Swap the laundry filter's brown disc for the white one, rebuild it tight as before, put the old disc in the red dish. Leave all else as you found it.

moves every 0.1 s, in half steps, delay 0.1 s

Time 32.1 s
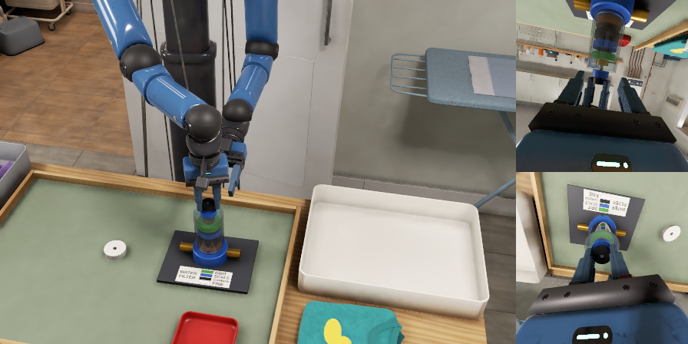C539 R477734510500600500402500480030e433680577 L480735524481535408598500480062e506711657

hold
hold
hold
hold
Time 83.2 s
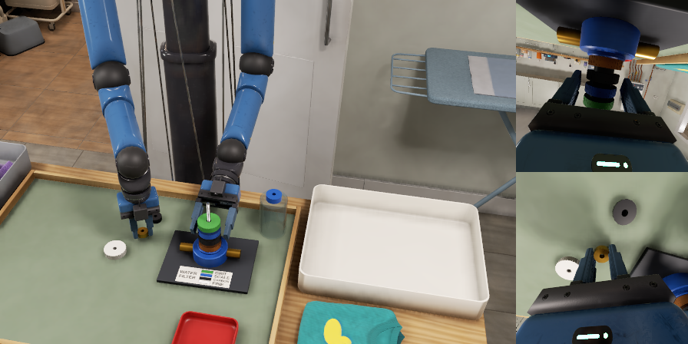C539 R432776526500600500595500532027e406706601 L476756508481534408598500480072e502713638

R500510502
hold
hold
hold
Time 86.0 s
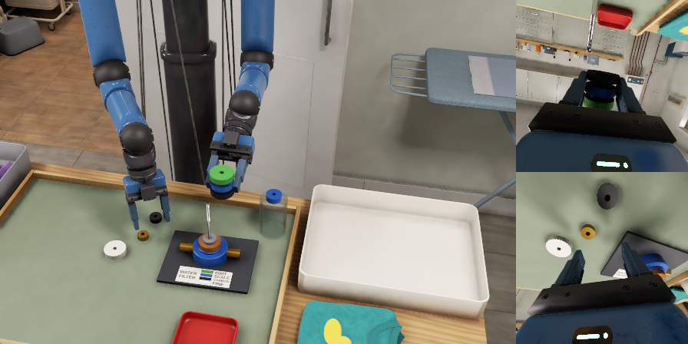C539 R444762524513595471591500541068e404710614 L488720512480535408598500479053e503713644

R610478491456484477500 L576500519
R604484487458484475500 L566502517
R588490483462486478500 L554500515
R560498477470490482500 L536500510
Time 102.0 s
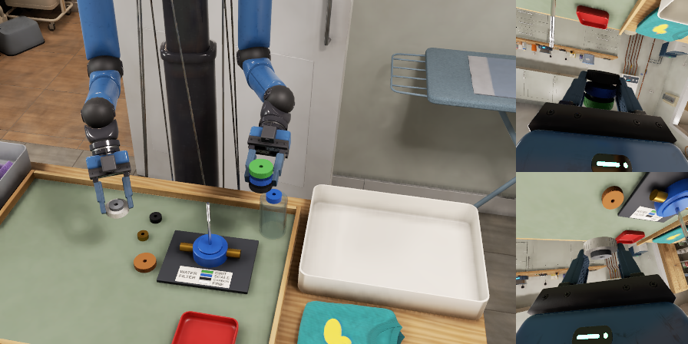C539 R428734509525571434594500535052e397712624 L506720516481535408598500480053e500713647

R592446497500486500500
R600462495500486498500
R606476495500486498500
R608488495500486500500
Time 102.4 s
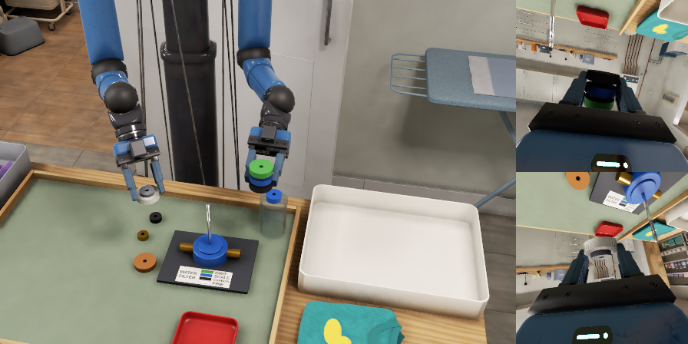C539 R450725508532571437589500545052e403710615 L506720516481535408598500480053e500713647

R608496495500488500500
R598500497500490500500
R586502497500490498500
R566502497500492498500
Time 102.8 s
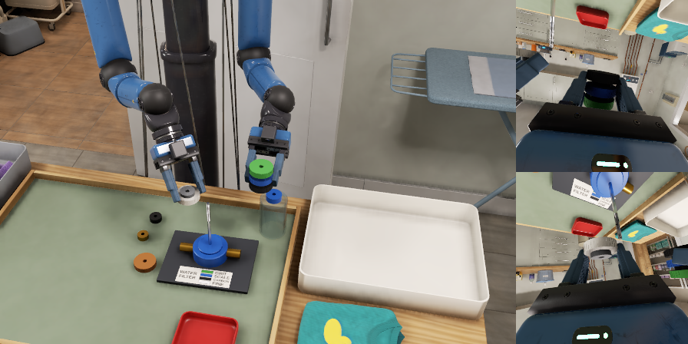C539 R472725507537571440585500552052e411707608 L506720516481535408598500480053e500713647

R546504499500496500500
R526502500
R510500502500498500500
hold
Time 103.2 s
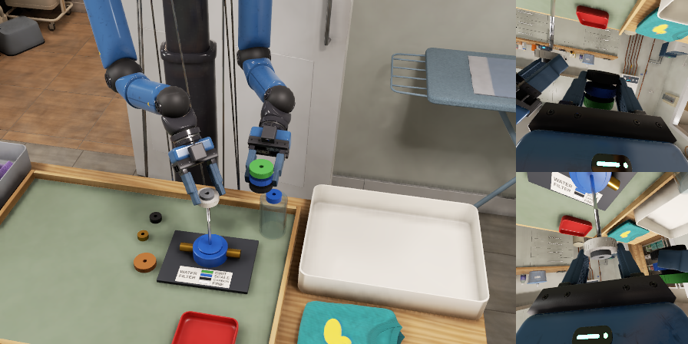C539 R478726507538571441584500554052e414706606 L506720516481535408598500480053e500713647

hold
hold
R500500500
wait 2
R500506502
R500514502498500498500
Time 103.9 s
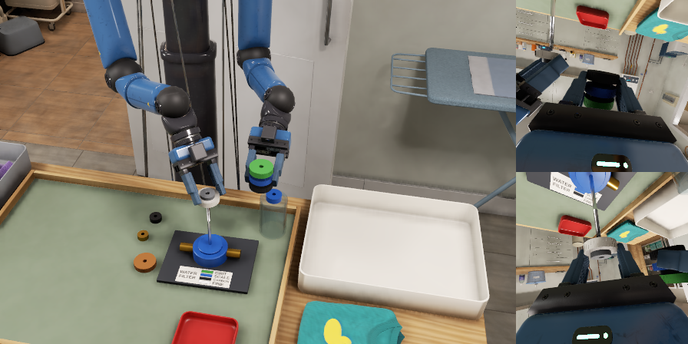C539 R478726507538571441584500554052e414706606 L506720516481535408598500480053e500713647

R500518502
R500520502
R500528502
R500540502
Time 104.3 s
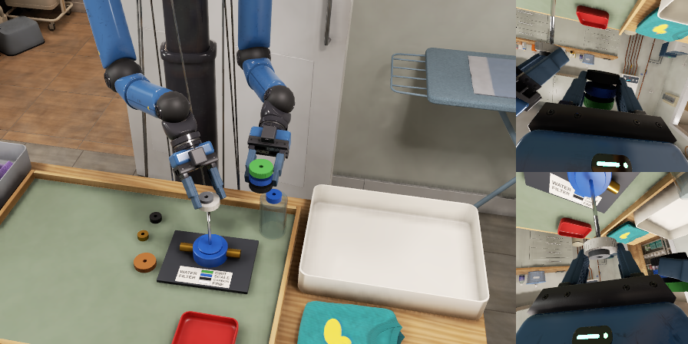C539 R479731507539570440584500554052e413707608 L506720516481535408598500480053e500713647

R500556502
R500568502
R500576502
R500580502
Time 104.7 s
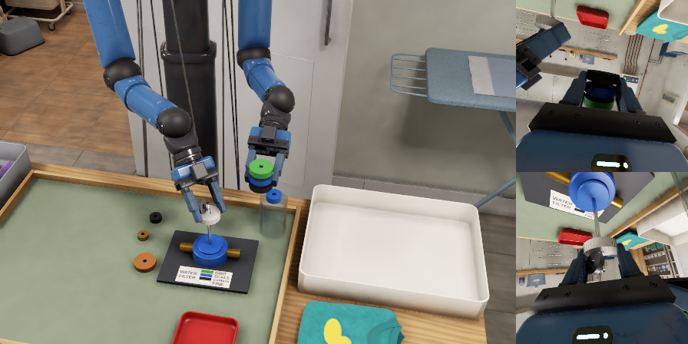C539 R478744507539570440584500554052e412707609 L506720516481535408598500480053e500713647

R500578502
R500566502
R500546502
R500526502
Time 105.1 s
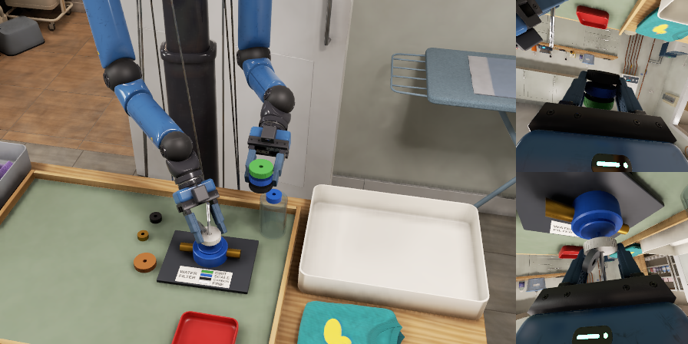C539 R478760507539570440584500554052e413707608 L506720516481535408598500480053e500713647

R500510502
hold
hold
R500500502500500502510
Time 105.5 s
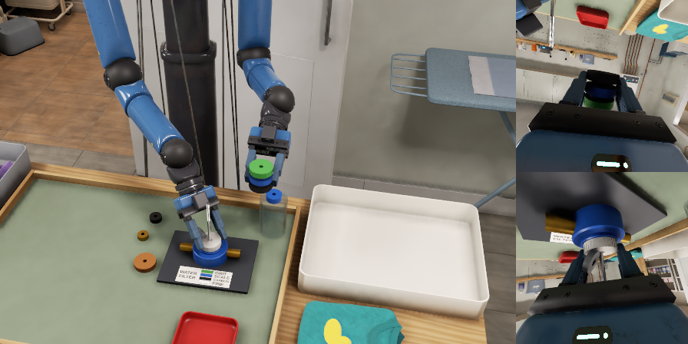C539 R478762507539570440584500554052e413707608 L506720516481535408598500480053e500713647

R500500502500500502505
hold
hold
hold
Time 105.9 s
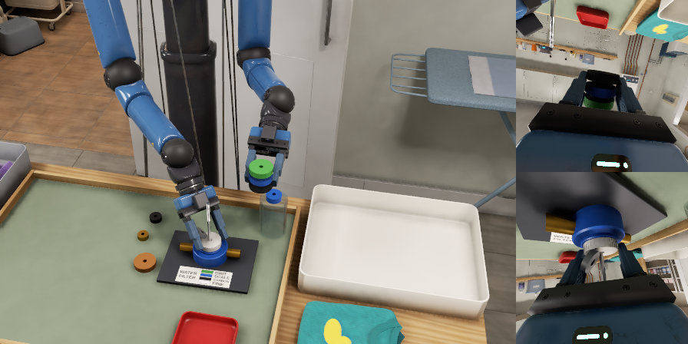C539 R478763507538571440584500554058e413707608 L506720516481535408598500480053e500713647

hold
R500496498498500498500
R500494498494500496500
R500494498492500494500
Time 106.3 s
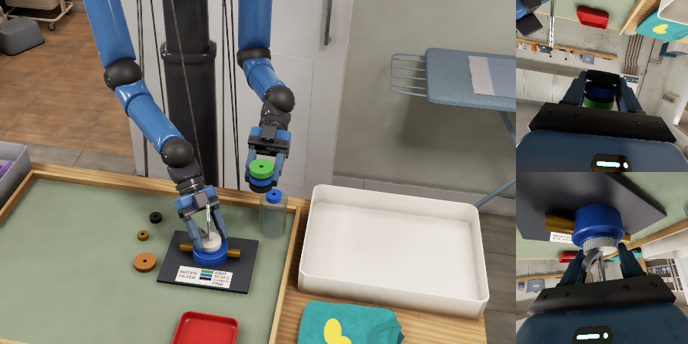C539 R478762507539569439584500554057e412707609 L506720516481535408598500480053e500713647

R502492498488500492500
R502490498486500492500
R502490498488500492500
R502490496488500490500
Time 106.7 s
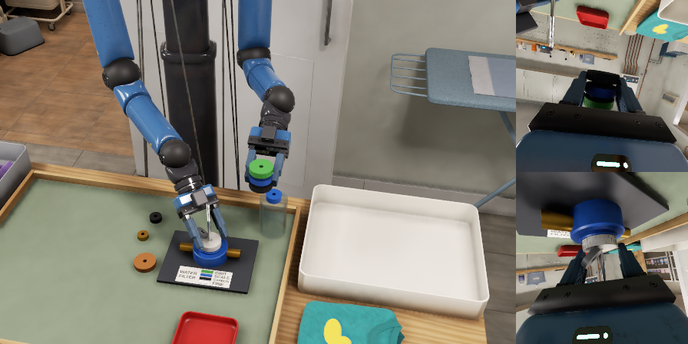C539 R479760506543561433584500554057e411708611 L506720516481535408598500480053e500713647

R502490496486500490500
R500492498488500492500
R500494500492500496500
R500494500494500498500
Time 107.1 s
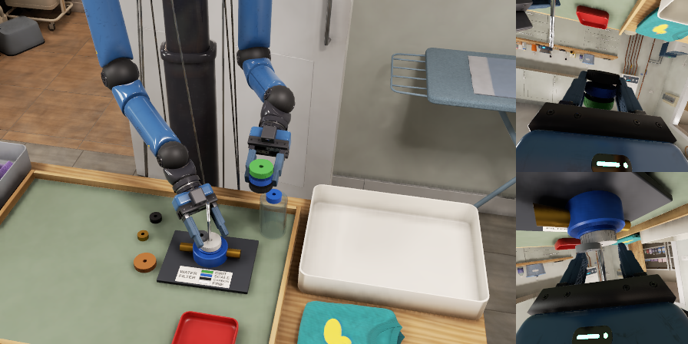C539 R479758506546552428584500554057e409709613 L506720516481535408598500480053e500713647

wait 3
R500500500
hold
hold
R488496500
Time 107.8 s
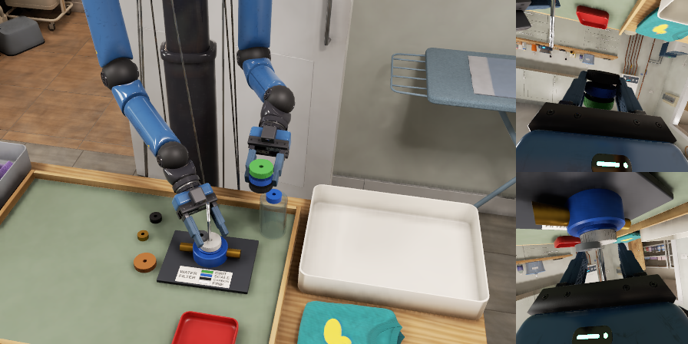C539 R479758506547551428584500554057e409709613 L506720516481535408598500480053e500713647

R478494500502498500500
R480498506510488506500
R486502510516480512500
R490500514518474514500
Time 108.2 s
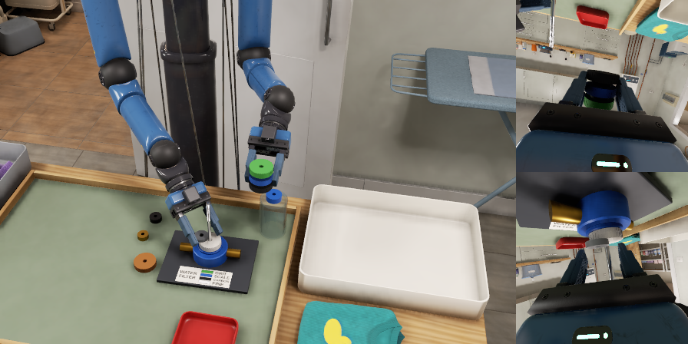C539 R475758507550558435579500561057e407709613 L506720516481535408598500480053e500713647

R490500516520474516500
R492502512516480514500
R494506508512486510500
R496506506506492506500
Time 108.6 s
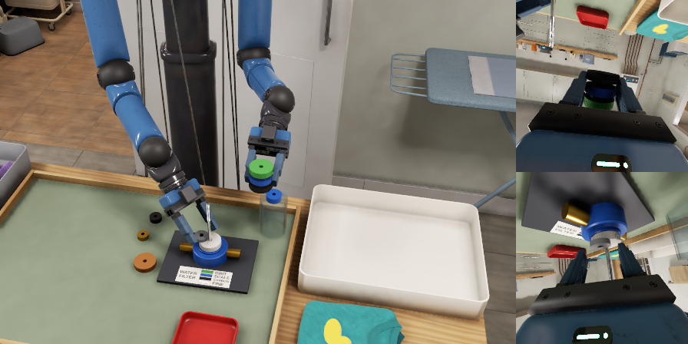C539 R473758509552570451568500573057e408708609 L506720516481535408598500480053e500713647

hold
hold
R500500500
hold
hold
R500500500500500500471
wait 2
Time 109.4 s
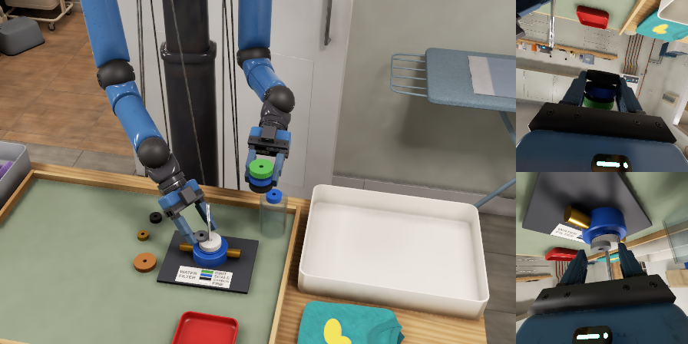C539 R473759510552571452568500574057e408708609 L506720516481535408598500480053e500713647

hold
hold
hold
R500496500
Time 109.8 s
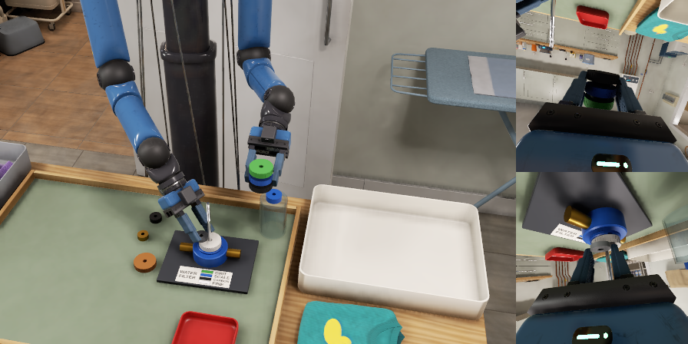C539 R473759510552571452568500574033e408708609 L506720516481535408598500480053e500713647

R496486502500500500494
R492474504
R492456504
R496438502
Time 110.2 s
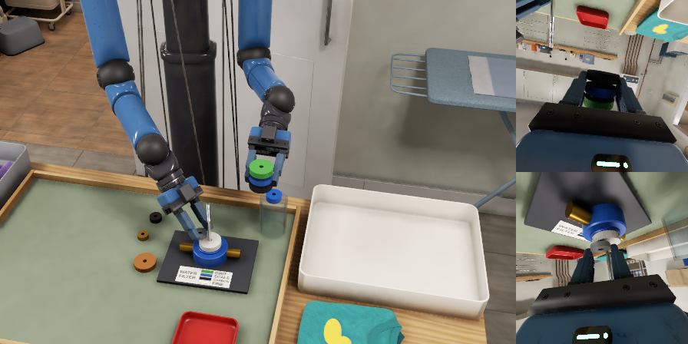C539 R472755510552571452568500574033e407709610 L506720516481535408598500480053e500713647

R498422500
R500414500
R502418500
R502426500
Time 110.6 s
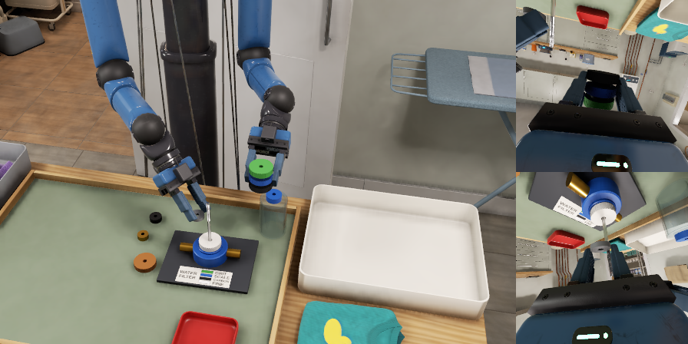C539 R472737510552571452568500574033e407708609 L506720516481535408598500480053e500713647

R504440498
R510456496
R522476492
R530492488
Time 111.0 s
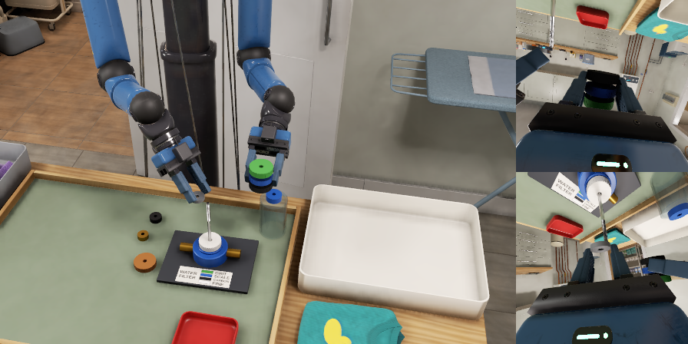C539 R473726510552571452568500574033e409707606 L506720516481535408598500480053e500713647

R526502490
R518508494
hold
hold
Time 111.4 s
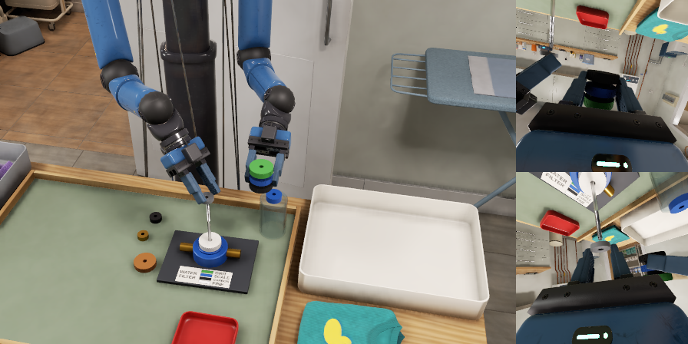C539 R479726508552571452567500574033e412706604 L506720516481535408598500480053e500713647

hold
R500500500
hold
hold
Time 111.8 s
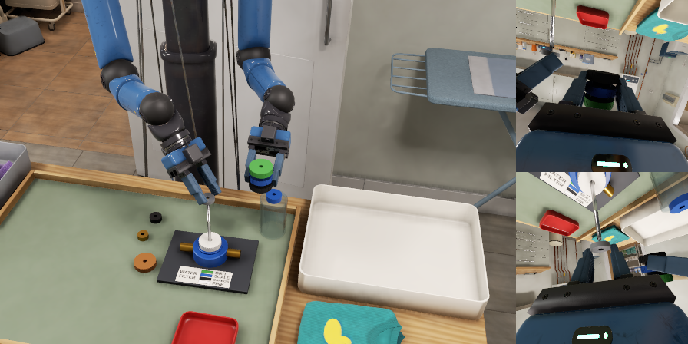C539 R478726508552571452568500574033e412706604 L506720516481535408598500480053e500713647

hold
hold
R500506502
R500512502
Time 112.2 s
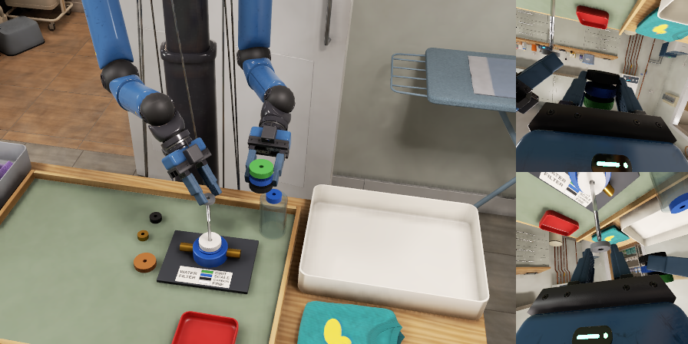C539 R479727508552571452568500574033e411706604 L506720516481535408598500480053e500713647

R498516502
R498520500
R500526500
R500534500
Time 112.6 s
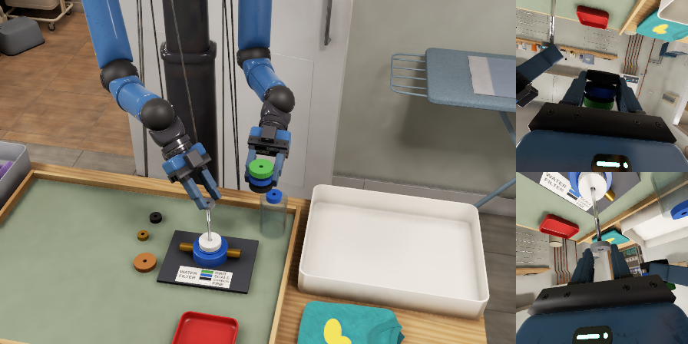C539 R479732508552571452567500574033e411706605 L506720516481535408598500480053e500713647

R500550500
R500564500
R498574502
R498574502
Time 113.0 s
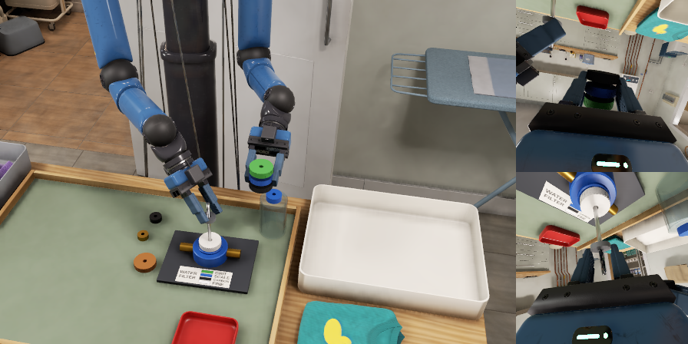C539 R479745508552571452567500574033e410707606 L506720516481535408598500480053e500713647

R500566502
R500554500
R500538500500500502500
R500522502
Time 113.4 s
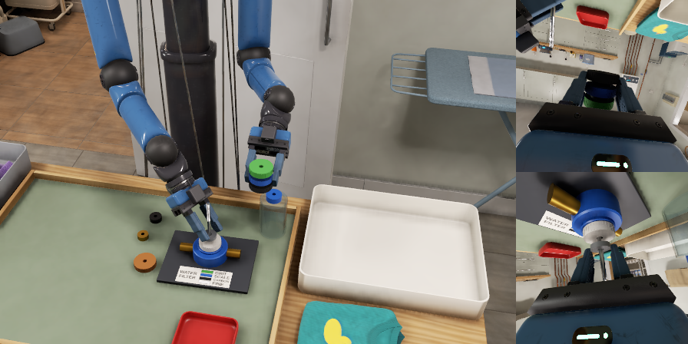C539 R479758508552571452568500574033e411707606 L506720516481535408598500480053e500713647

R500508502
hold
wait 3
R500500500500500500533
hold
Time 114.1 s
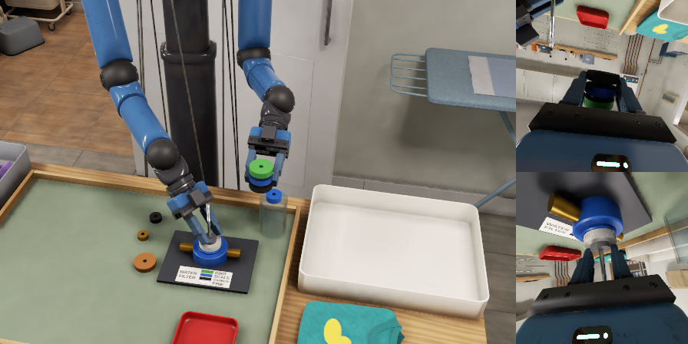C539 R479759508552571452568500574033e411706606 L506720516481535408598500480053e500713647

hold
hold
hold
hold
